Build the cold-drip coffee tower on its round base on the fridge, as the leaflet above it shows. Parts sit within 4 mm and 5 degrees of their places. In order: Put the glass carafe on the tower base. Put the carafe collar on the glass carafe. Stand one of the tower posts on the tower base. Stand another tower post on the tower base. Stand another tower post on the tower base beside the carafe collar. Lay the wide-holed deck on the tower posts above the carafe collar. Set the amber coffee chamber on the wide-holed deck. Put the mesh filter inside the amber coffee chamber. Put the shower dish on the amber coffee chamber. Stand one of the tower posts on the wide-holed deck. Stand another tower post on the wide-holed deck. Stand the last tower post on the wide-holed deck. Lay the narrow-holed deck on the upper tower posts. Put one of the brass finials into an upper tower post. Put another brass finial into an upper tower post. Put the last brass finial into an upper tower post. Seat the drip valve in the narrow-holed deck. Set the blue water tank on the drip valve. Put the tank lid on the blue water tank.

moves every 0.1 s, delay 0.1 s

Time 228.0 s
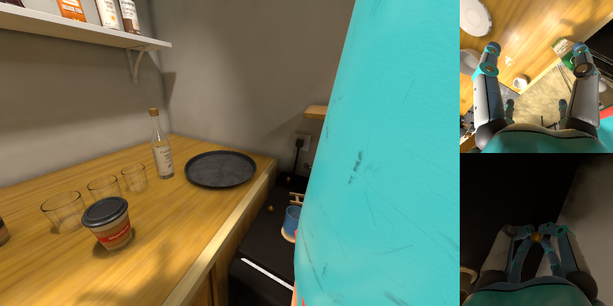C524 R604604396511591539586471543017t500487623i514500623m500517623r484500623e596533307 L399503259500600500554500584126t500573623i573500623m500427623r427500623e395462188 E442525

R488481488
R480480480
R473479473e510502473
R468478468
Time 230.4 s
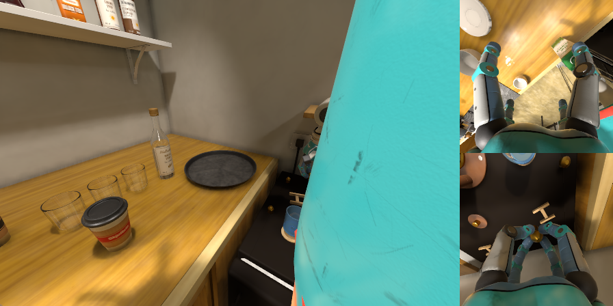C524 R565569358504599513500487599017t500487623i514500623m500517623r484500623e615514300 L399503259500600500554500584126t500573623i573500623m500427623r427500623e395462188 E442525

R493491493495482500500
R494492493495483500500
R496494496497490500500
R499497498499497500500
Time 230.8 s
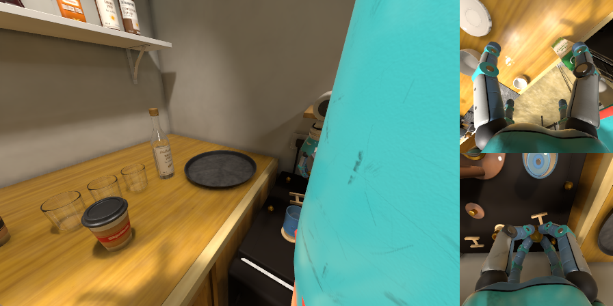C524 R562566355502600506475494597017t500487623i514500623m500517623r484500623e616509304 L399503259500600500554500584126t500573623i573500623m500427623r427500623e395462188 E442525

hold
hold
hold
R497496497498492500500
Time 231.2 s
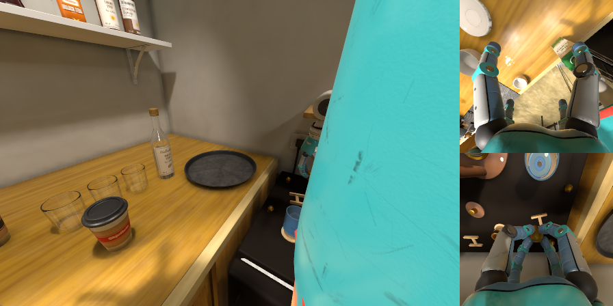C524 R562566355502600506474495596017t500487623i514500623m500517623r484500623e616508304 L399503259500600500554500584126t500573623i573500623m500427623r427500623e395462188 E442525

R494492494496484501500
R493491493495482501500
R493491493495482501500
R492491492496482501500
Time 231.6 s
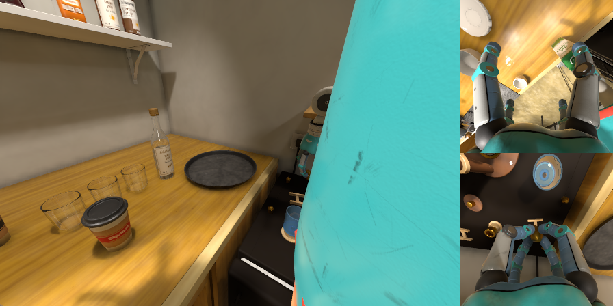C524 R560563352500600500453500588017t500487623i514500623m500517623r484500623e617505307 L399503259500600500554500584126t500573623i573500623m500427623r427500623e395462188 E442525

R492491493496482502500
R493491493495482502500
R493491493495482503500
R492491493496482503500
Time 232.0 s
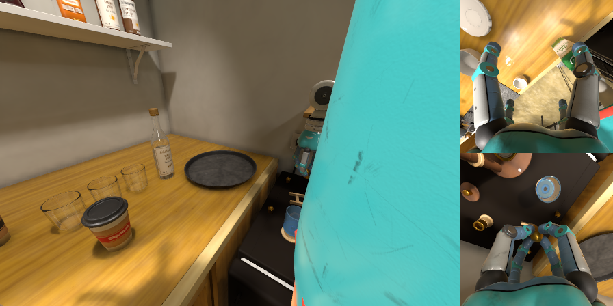C524 R556560349498600493431504572017t500487623i514500623m500517623r484500623e616501311 L399503259500600500554500584126t500573623i573500623m500427623r427500623e395462188 E442525

R492491493496482503500
R492491493496482503500
R492491494496482504500
R493491494496482504500
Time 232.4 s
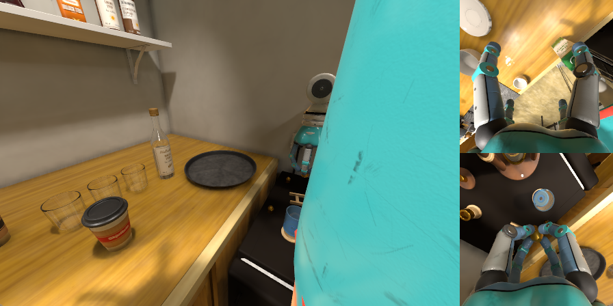C524 R552557346496599486413504550017t500487623i514500623m500517623r484500623e616499314 L399503259500600500554500584126t500573623i573500623m500427623r427500623e395462188 E442525

R493491493496483504500t500507497i490501495m499488494r512501494
R492490493496483505500m499488494
R492490493496482506500m499488495
R492491493497482506500m499489495
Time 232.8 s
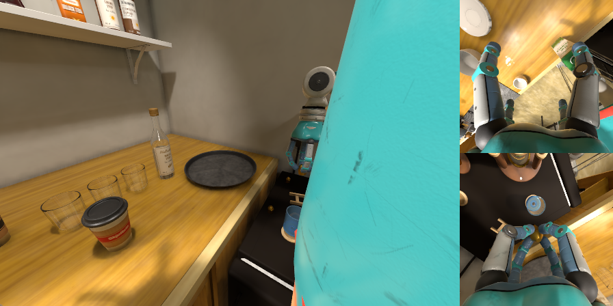C524 R548552342493597478402498521017t500487623i514500623m500517623r484500623e614496318 L399503259500600500554500584126t500573623i573500623m500427623r427500623e395462188 E442525

R492491493497483505500m499489495
R493491494497483506500m499488494
R493491494497483506500m499488494
R493491494497483506500m499488494
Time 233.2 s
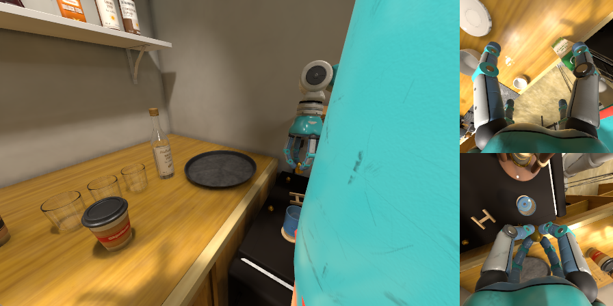C524 R545549340492596472400491498017t500487623i514500623m500517623r484500623e613496319 L399503259500600500554500584126t500573623i573500623m500427623r427500623e395462188 E442525

R493491493497483507500m499489495
R492491493496483508500m499489495
R491489492497484507500m499489495
R489486490498490504500m499489495
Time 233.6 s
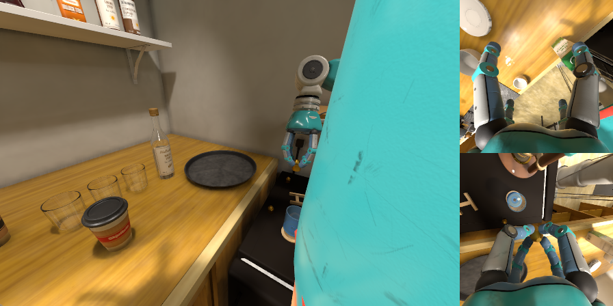C524 R542546337490593465406480473017t500487623i514500623m500517623r484500623e612496322 L399503259500600500554500584126t500573623i573500623m500427623r427500623e395462188 E442525

R487485489m499489495
R492490492m499489495
R498496497m499489495
Rm499489495
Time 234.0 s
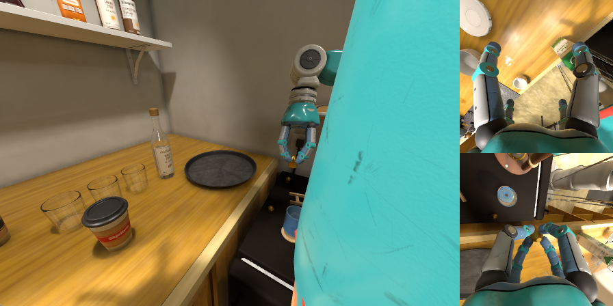C524 R537541333490593464408477468017t500487623i514500623m500517623r484500623e610495325 L399503259500600500554500584126t500573623i573500623m500427623r427500623e395462188 E442525

Rm499489495
Rm499489495 B499500500
R500498499m499489495 B493500500
Rm498489495 B482500501
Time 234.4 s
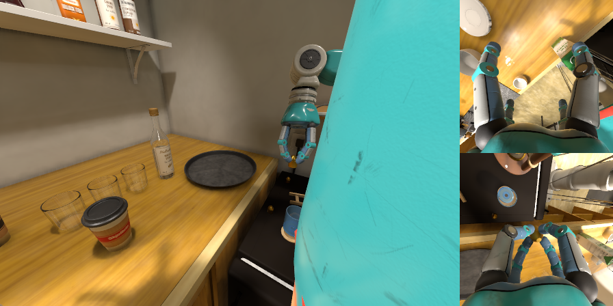C524 R537541333490593463408477468017t500487623i514500623m500517623r484500623e610495324 L399503259500600500554500584126t500573623i573500623m500427623r427500623e396462187 E442525

Rm498489495 B469500502
R505498497501500501500m498489495 B458500503
Rm498489495 B449500504
Rm498489495 B443500505
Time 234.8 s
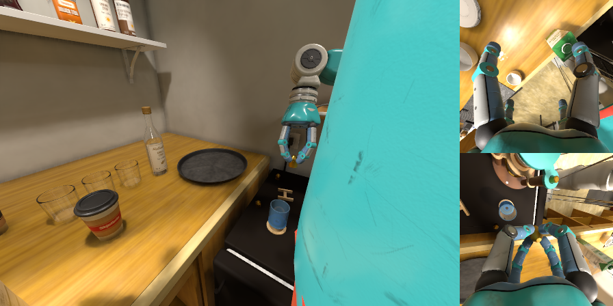C524 R537541333490593464408477468017t500487623i514500623m500517623r484500623e608495326 L399503259500600500554500584126t500573623i573500623m500427623r427500623e393462189 E442525

Rm498489495 B440500505
Rm498489495 B439500505
Rm498489495 B441500505
Rm498489495 B447500505
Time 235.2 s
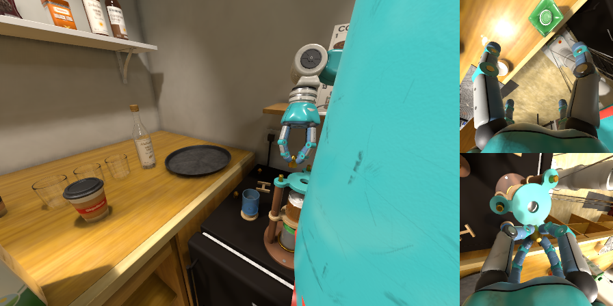C524 R537541333489593464408477468017t500487623i514500623m500517623r484500623e607495326 L399503259500600500554500584126t500573623i573500623m500427623r427500623e392462190 E442525

Rm498489495 B456500504
Rm498489495 B467500504
Rm498489495 B480500503
Rm498489495
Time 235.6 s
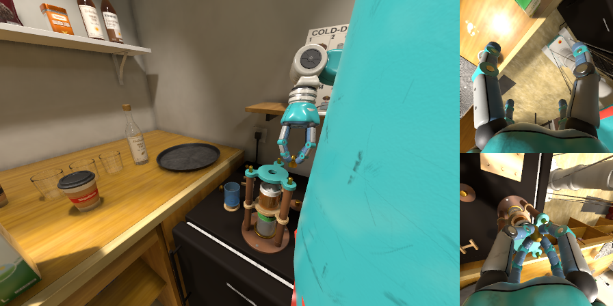C524 R537541333489593464408477468017t500487623i514500623m500517623r484500623e608495326 L399503259500600501553500584126t500573623i573500623m500427623r427500623e393462189 E442525

Rm498489495
Rm498489495
Rm498489495
Rm498489495
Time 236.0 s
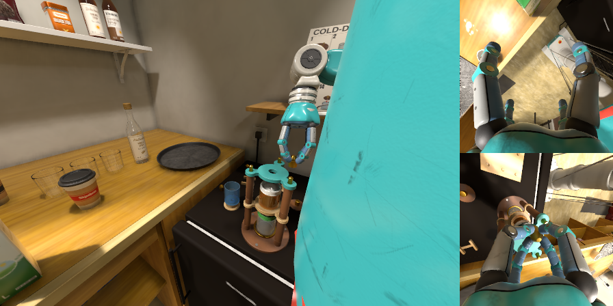C524 R537541333489593464408477468017t500487623i514500623m500517623r484500623e610495324 L399503259500600500554500584126t500573623i573500623m500427623r427500623e395462188 E442525

Rm498489495
Rm498489495
Rt500508496m498489495
Rm498489495
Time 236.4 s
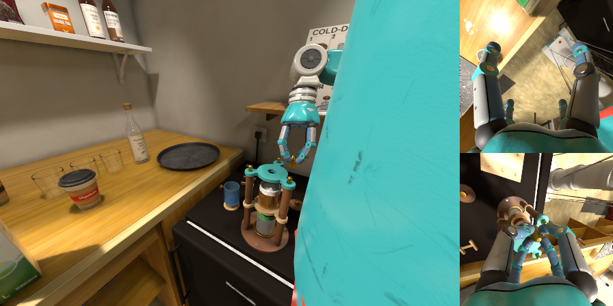C524 R537541333489593464408477468017t500487623i514500623m500517623r484500623e610495325 L399503259500600500554500584126t500573623i573500623m500427623r427500623e395462188 E442525

Ri490500496m498489495
R500499497500499501500m498489495
R497499491499496502500m498489495
R495499486499494503500i490500495m498489495
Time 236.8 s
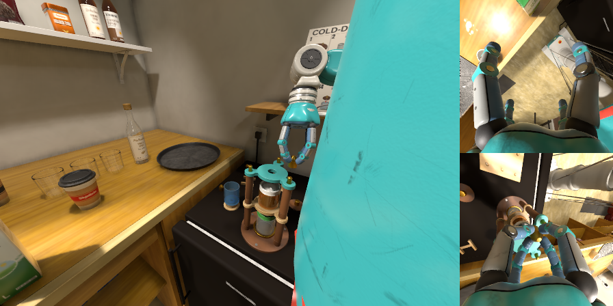C524 R537541332489593464409476467017t500487623i514500623m500517623r484500623e610495325 L399503259500600500554500584126t500573623i573500623m500427623r427500623e395462188 E442525

R496499484499493504500m498489495
R497499487499494504500m498489495
R499499493m498489495
R500499498m498489495
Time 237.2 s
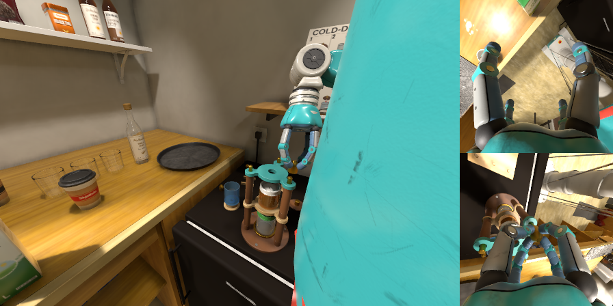C524 R535541326488591461413471459017t500487623i514500623m500517623r484500623e610497324 L399503259500600500554500584126t500573623i573500623m500427623r427500623e395462188 E442525

Rm498489495
Rm498489495
Rm498489495
Rm498489495
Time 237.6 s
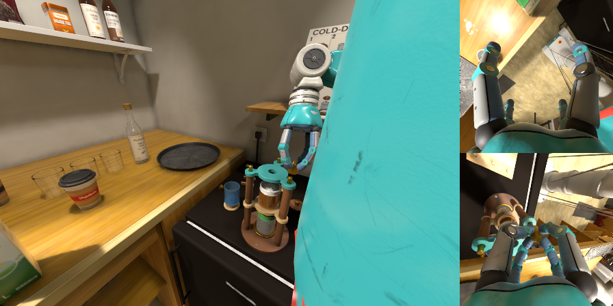C524 R535541326488591461413471459017t500487623i514500623m500517623r484500623e610497324 L399503259500600500554500584126t500573623i573500623m500427623r427500623e395462188 E442525

Rm498489495
R501499499m498489495
Rm498489495
Rm498489495
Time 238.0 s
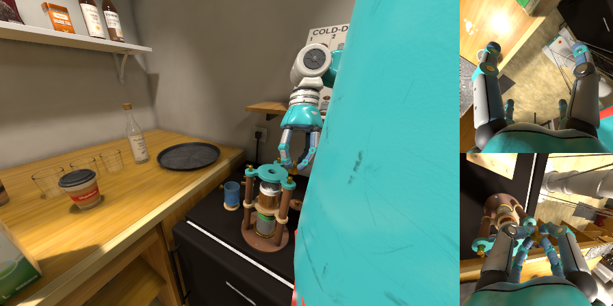C524 R535541326488591461413471459017t500487623i514500623m500517623r484500623e610497324 L399503259500600500554500584126t500573623i573500623m500427623r427500623e395462188 E442525

Rm498489495
Rm498489495
R500499499503500499500m498489495
R498499498507500498500m498489495
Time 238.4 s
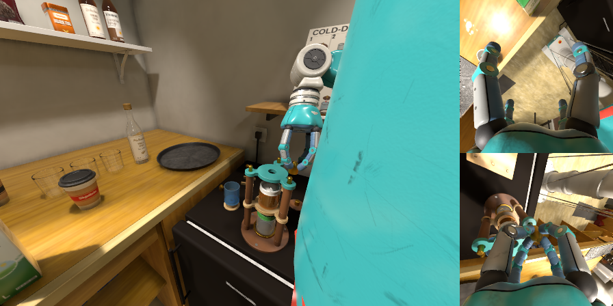C524 R535541326488592462413471459017t500487623i514500623m500517623r484500623e610497323 L399503259500600500554500584126t500573623i573500623m500427623r427500623e395462188 E442525

R497500497508500497500m498489495
R497501497506500498500m498489495
R499502499503500499500m498489495
R500503499m498489495
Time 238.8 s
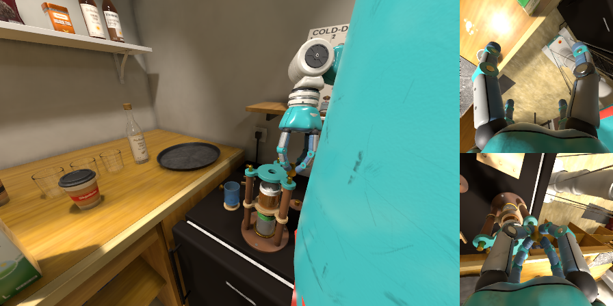C524 R534543325491595471412479457017t500487623i514500623m500517623r484500623e609496325 L399503259500600500554500584126t500573623i573500623m500427623r427500623e395462188 E442525

R501504500m498489495
R501504500m498489495
R501505499m498489495
R500507499m498489495
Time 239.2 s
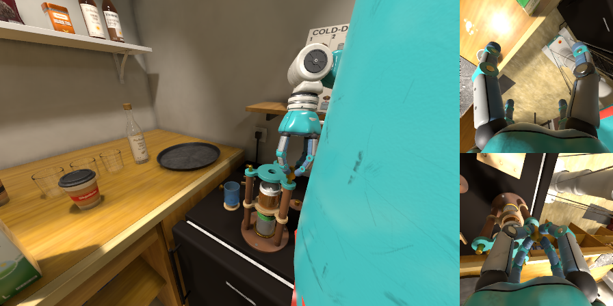C524 R534545325491595471412479457017t500487623i514500623m500517623r484500623e609496325 L399503259500600500554500584126t500573623i573500623m500427623r427500623e395462188 E442525

R500507500m498489495
R501506500m498489495
R501503500m498489495r512500493
Rm498489495
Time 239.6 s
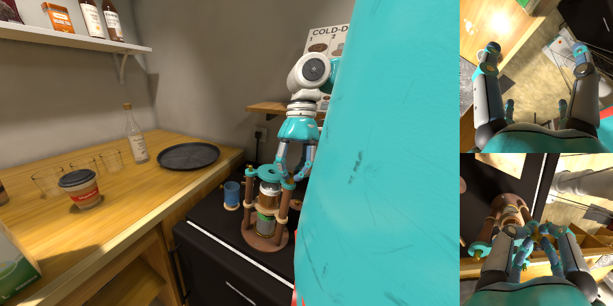C524 R534548325491595471412479457017t500487623i514500623m500517623r484500623e609497325 L399503259500600500554500584126t500573623i573500623m500427623r427500623e395462188 E442525

Rm498489495
Rm498489495
Ri491500496m498490496r511500495
Rt500503498i496500498m499496498r505500498
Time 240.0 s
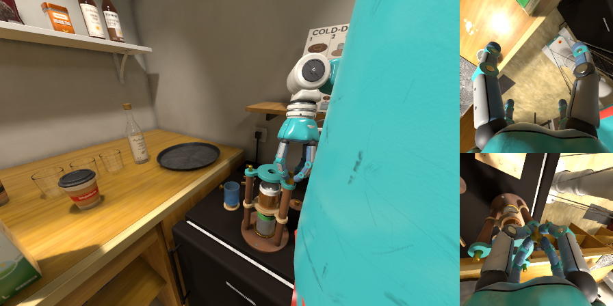C524 R534548325491595471412479457017t500487623i514500623m500517623r484500622e609497324 L399503259500600500554500584126t500573623i573500623m500427623r427500623e395462188 E442525

Rt500499500i501500500m500501500r499500500
Rt500498500i502500500m500502500r498500500
Rt500497500i503500500m500503500r497500500
Rt500496500i504500500m500503500r497500500
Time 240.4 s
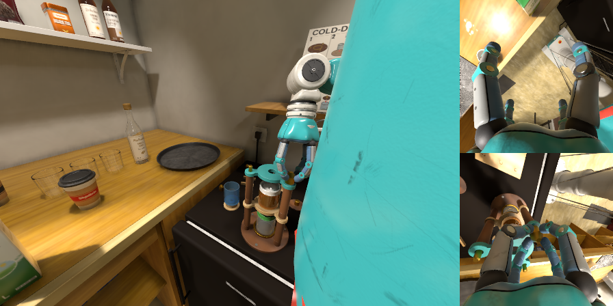C524 R534548325491595471412479457021t500485623i516500623m500519623r482500622e609497324 L399503259500600500554500584126t500573623i573500623m500427623r427500623e395462188 E442525

Rt500493500i507500500m500506500r494500500
R500499499t500494500m500503500r496500500
Rm500501500r498500501
hold
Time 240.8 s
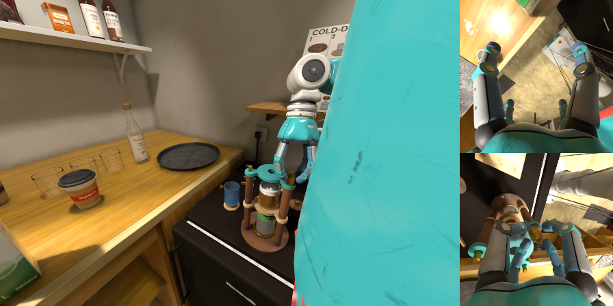C524 R534548325491595471412479457032t500478623i522500623m500523623r478500622e609497324 L399503259500600500554500584126t500573623i573500623m500427623r427500623e395462188 E442525

hold
hold
R501491500t500495500i505500500m500505500r495500500
R501482501
